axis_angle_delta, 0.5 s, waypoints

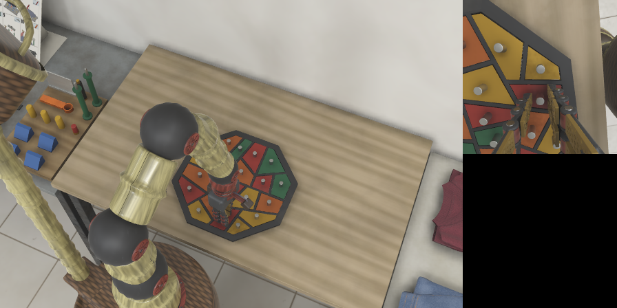R 375 18 32, 0 0 -100, -100 -7 0, 25. Base. Camera -194 -434 1550, 42 32 -85, 59 -81 -1

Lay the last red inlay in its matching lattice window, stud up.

position: 0.0 0.0 3.4; rotation: -0.52 0.85 0.06 0.1; gripper: 6.5
